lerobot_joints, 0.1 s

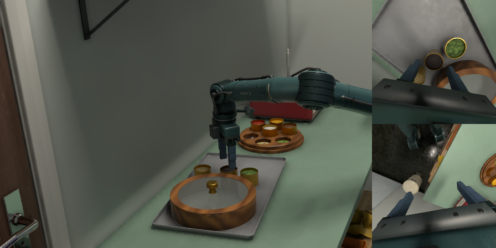R joints 137 3 -105 68 -42 98 -118, 415 31 290, 0 0 -100, 0 100 0, 110. L joints 26 115 -45 80 116 -79 65, 264 670 75, 0 0 -100, -100 -5 0, 67. Torso joints 265. Base. Camera -1095 1052 705, 92 -18 -34, -22 -97 -8
{"right_j1.pos": 136.9, "right_j2.pos": 2.7, "right_j3.pos": -105.2, "right_j4.pos": 68.1, "right_j5.pos": -42.5, "right_j6.pos": 97.8, "right_j7.pos": -117.7, "right_grip.pos": 100, "left_j1.pos": 26.1, "left_j2.pos": 115.2, "left_j3.pos": -45.2, "left_j4.pos": 79.8, "left_j5.pos": 115.8, "left_j6.pos": -78.6, "left_j7.pos": 65.1, "left_grip.pos": 61, "t1.pos": 264.5, "forward.pos": 0.0, "left.pos": 0.0, "turn_left.pos": 0.0}

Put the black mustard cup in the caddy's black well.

{"right_j1.pos": 136.8, "right_j2.pos": 2.6, "right_j3.pos": -105.2, "right_j4.pos": 68.1, "right_j5.pos": -42.5, "right_j6.pos": 97.8, "right_j7.pos": -117.7, "right_grip.pos": 100, "left_j1.pos": 26.2, "left_j2.pos": 114.8, "left_j3.pos": -45.9, "left_j4.pos": 79.9, "left_j5.pos": 115.6, "left_j6.pos": -77.9, "left_j7.pos": 65.1, "left_grip.pos": 61, "t1.pos": 264.5, "forward.pos": 0.0, "left.pos": 0.0, "turn_left.pos": 0.0}
